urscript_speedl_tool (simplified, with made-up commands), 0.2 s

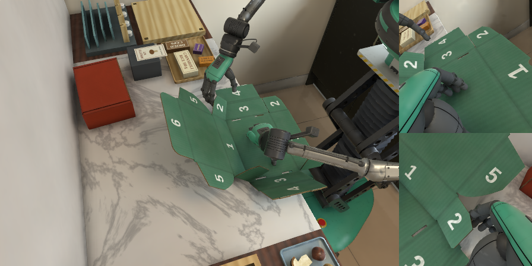R 83 724 733, 22 96 -14, -81 10 -58, 79, tips 15 0 124, 20 96 125, 4 93 125, -12 94 122, -27 95 107. L 212 762 541, 18 98 8, 22 4 -97, 88, tips 17 7 124, 21 -94 127, 5 -98 125, -12 -99 122, -28 -98 106. Base. Camera 779, 0 79 62, 100 0 0

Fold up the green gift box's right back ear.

right: speedl(in_tool([0.140, -0.024, -0.028, -0.04, -0.01, 0.07]), a=5)
right: rq_move(47)
right: set_thumb([0.000, 0.000, 0.000])
right: set_index([0.000, -0.005, -0.003])
right: set_middle([0.000, 0.000, 0.000])
right: set_ring([0.000, 0.000, 0.000])
right: set_little([0.000, 0.000, 0.000])
left: speedl(in_tool([0.000, 0.000, 0.000, 0.00, 0.00, 0.00]), a=5)
left: rq_move(58)
left: set_thumb([0.000, 0.006, -0.002])
left: set_index([0.000, 0.000, 0.000])
left: set_middle([0.000, 0.000, 0.000])
left: set_ring([0.000, 0.000, 0.000])
left: set_little([0.000, 0.000, 0.000])
set_base([0.000, 0.000, 0.00])
